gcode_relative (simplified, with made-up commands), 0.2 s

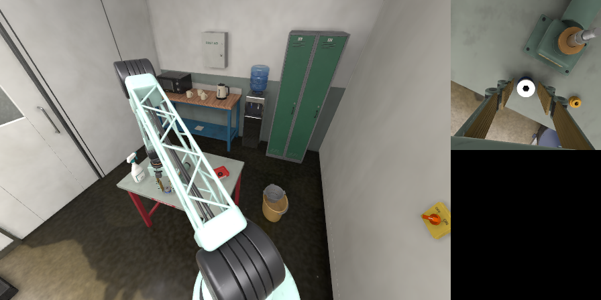R 667 -444 29, -1 0 -100, -93 -37 1, 62. Camera 11 129 981, 28 -73 -62, -93 -36 0

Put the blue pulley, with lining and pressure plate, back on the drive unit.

G91 G1 X0.1 Y-0.1 Z-2.2
